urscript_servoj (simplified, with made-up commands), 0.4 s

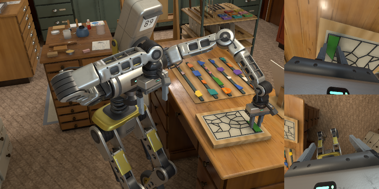R joints 137 38 -97 110 -48 98 -107, 318 -126 352, 0 0 -100, 0 -100 0, 110. L joints -61 139 19 79 -49 51 -24, 488 396 44, 0 0 -100, -53 -85 0, 30. Torso joints 345. Base. Camera 925 -707 931, -64 55 -54, 68 73 -5
right: servoj([2.3831, 0.6715, -1.6885, 1.9273, -0.8388, 1.7173, -1.8683])
right: rq_move(0)
left: servoj([-1.0562, 2.4240, 0.3281, 1.3744, -0.8629, 0.8881, -0.4206])
left: rq_move(186)
set_torso([0.345])
set_base([0.000, 0.000, 0.0000])

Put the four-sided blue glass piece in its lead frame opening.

left: servoj([-1.0597, 2.4241, 0.3294, 1.3733, -0.8636, 0.8867, -0.4242])
left: rq_move(151)
set_base([0.000, 0.000, 0.0001])
